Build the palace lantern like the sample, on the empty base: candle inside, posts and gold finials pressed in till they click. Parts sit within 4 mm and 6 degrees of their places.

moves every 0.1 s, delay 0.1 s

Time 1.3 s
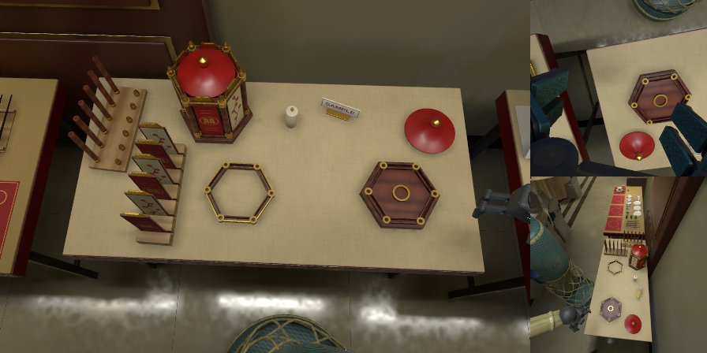C570 R628733302500600499413500549112e672606214

hold
B500500502
B500500506
B500500512
B500500518
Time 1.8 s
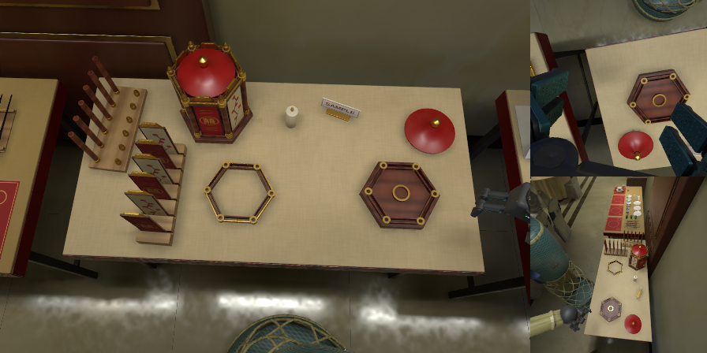C570 R626733304500600499412500547112e671606217

B500500524
R499500501 B500500530
B500500536
B500500541
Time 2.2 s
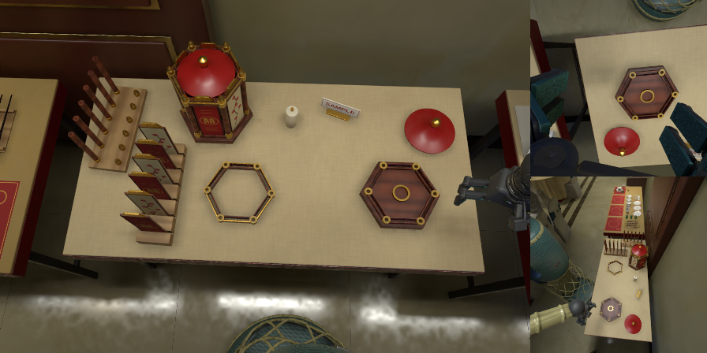C570 R616733314500600499408500539112e668606231

B500500546
R498500501 B500500551
B500500556
B500500560
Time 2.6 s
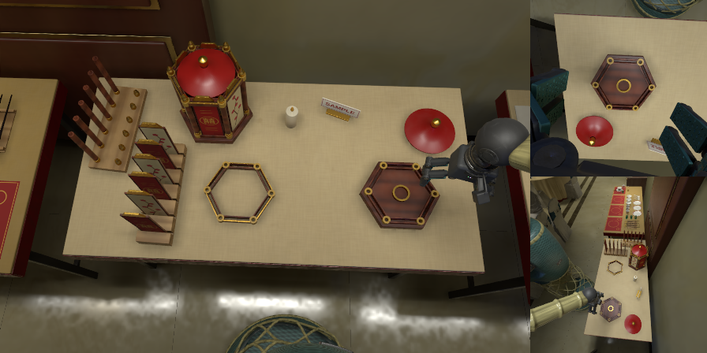C570 R592733330500600499403500523112e660606254

R499499500 B500500564
B500500569
B500500573
B500500576
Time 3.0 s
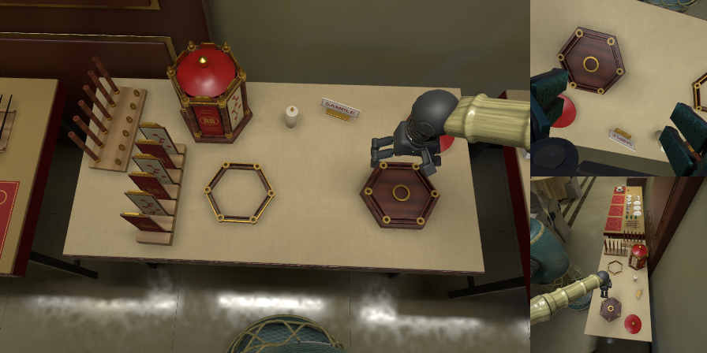C570 R561733344500600499400500502112e644606283

B500500578
B500500580
B500500582
B500500585
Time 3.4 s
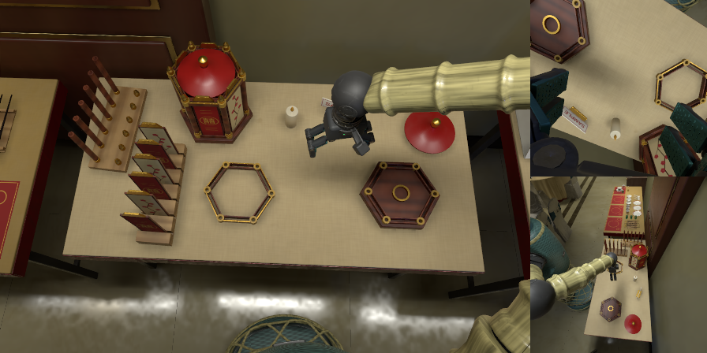C570 R522733351500600499403500477112e618606312

R498500500 B500500584
B500500586
B500500587
B500500586
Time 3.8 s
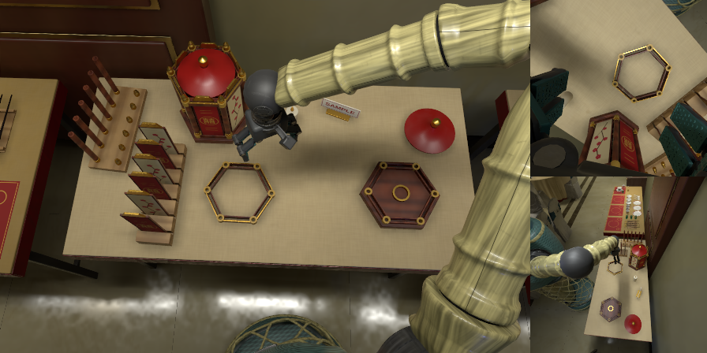C570 R485733349501600499410500456112e582606335

B500500584
B500500584
B500500583
B500500581
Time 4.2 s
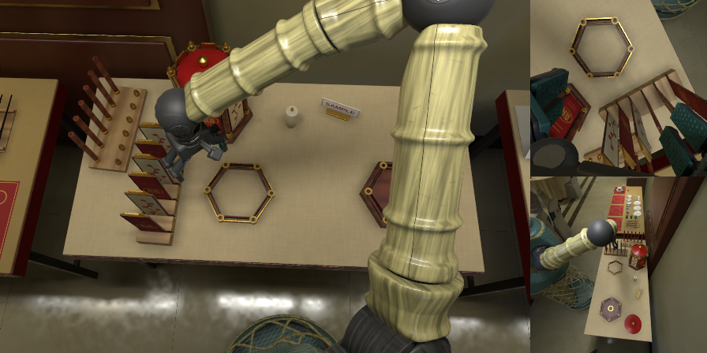C570 R441733335501600499426500432112e543606348

B500500578
B500500575
B500500573
R501500500 B500500569
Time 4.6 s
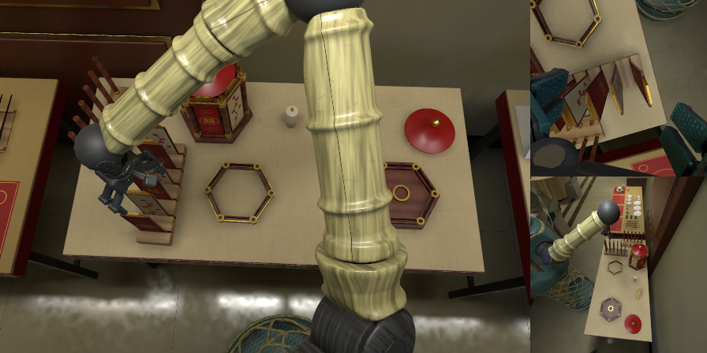C570 R411733316501600500443500418112e507606351

B500500566
B500500562
B500500558
B500500552
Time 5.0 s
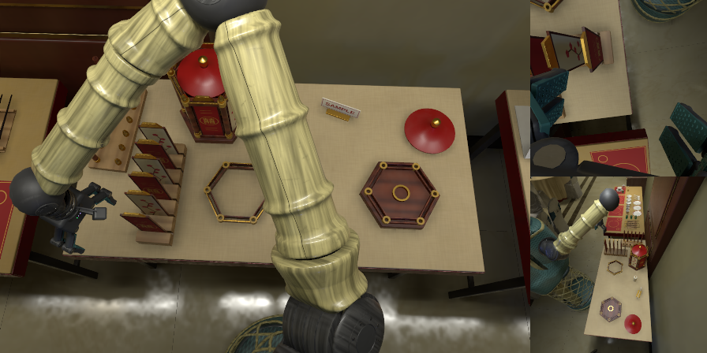C570 R392733298501600500457500409112e476606347

B500500547
R501499500 B500500542
B500500537
B500500532
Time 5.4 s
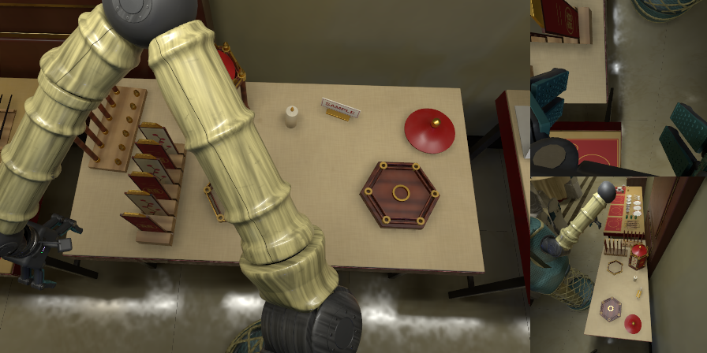C570 R378733279501600500471500404112e456606341

R500500500 B500500525
B500500519
R501500501 B500500513
B500500508
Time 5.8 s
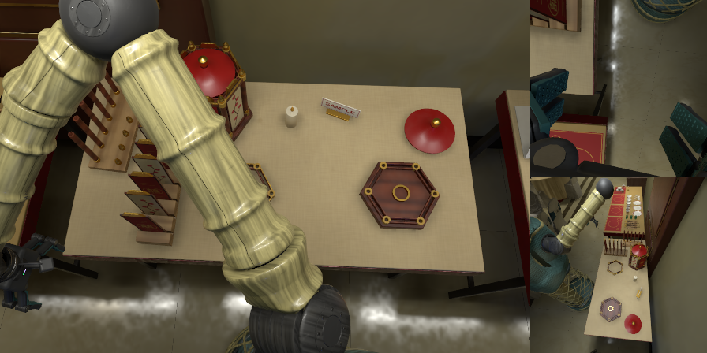C570 R374733273501600500476500403112e447606338

hold
hold
hold
B502500500
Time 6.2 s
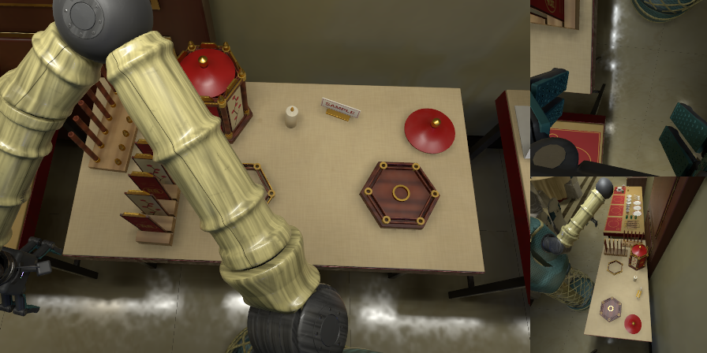C570 R373733272501600500476500403112e447606337

B508500500
B517500499
B526500498
B535500497
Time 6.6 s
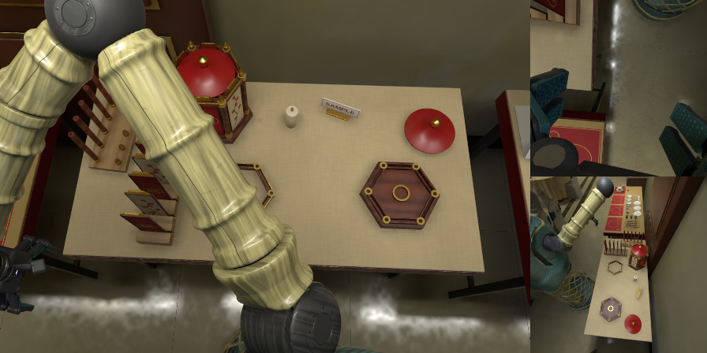C570 R365733274501600500476500403112e440606339

B544500497
B551500496
B556500496
B560500496
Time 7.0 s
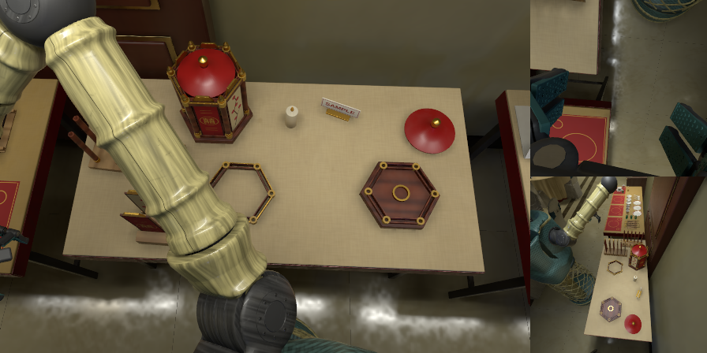C570 R344733281501600500475500403112e421606345

B562500495
B564500495
B564500495
B562500496
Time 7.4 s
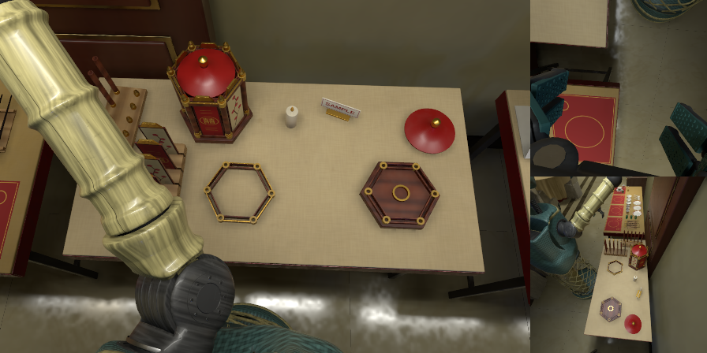C570 R319733290501600500474500404112e397606353

B559500496
B553500496
B546500496
B540500497
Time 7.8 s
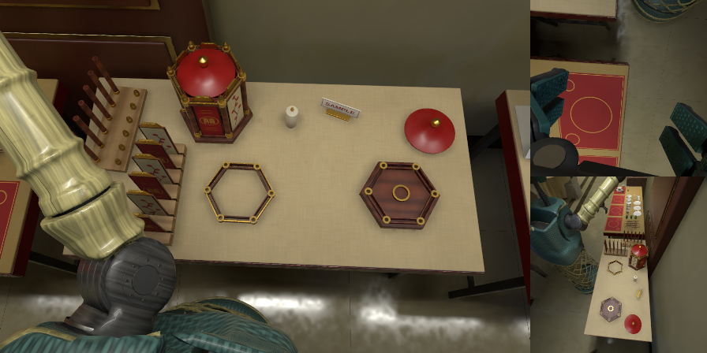C570 R300733297501600500473500404112e376606359

B531500498
B522500499
B512500499
B504500499
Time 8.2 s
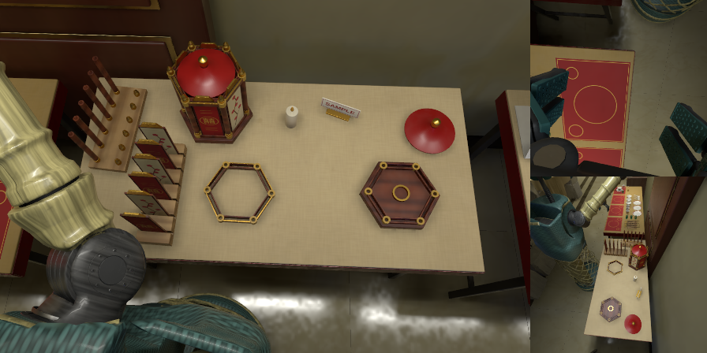C570 R291733301501600500472500404112e367606363

B500500495
B499500488
B500500479
B500500471
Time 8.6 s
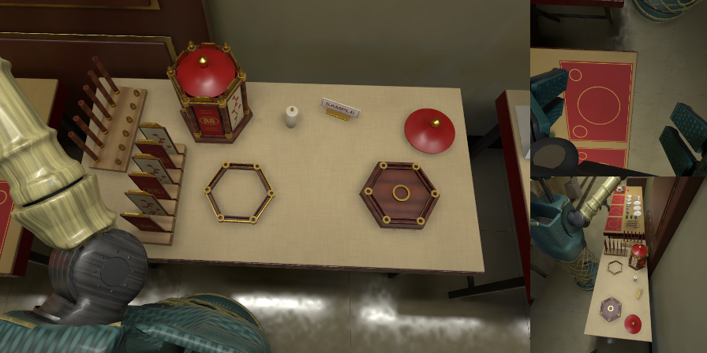C570 R294733305501600500469500405112e372606365

R501500501 B500500464
B500500458
R501499500 B500500451
B499500444
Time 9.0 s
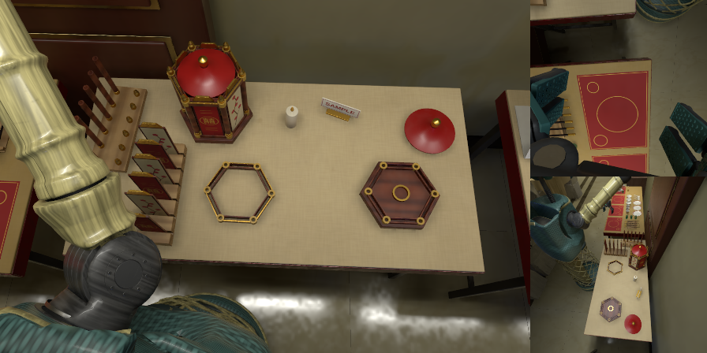C570 R307733321501600500457500410112e392606370

B500500439
R502499500 B500500434
B500500429
B500500426
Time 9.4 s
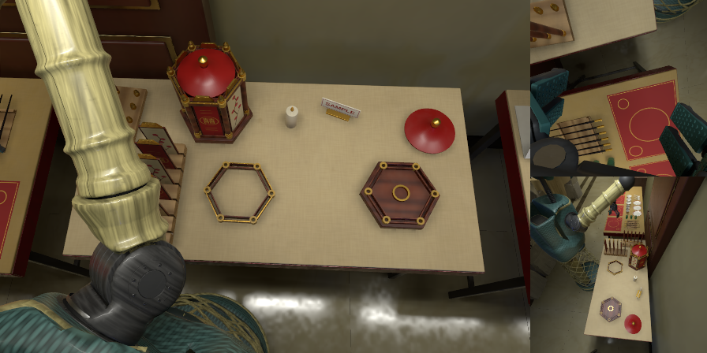C570 R331733342501600500440500420112e424606374

B500500422
B500500419
B500500416
B500500416
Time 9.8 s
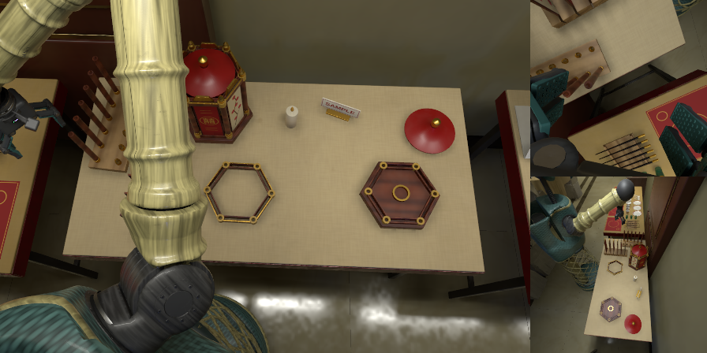C570 R365733362501600499423500437112e463606370

B500500417
B500500416
B500500417
B500500419
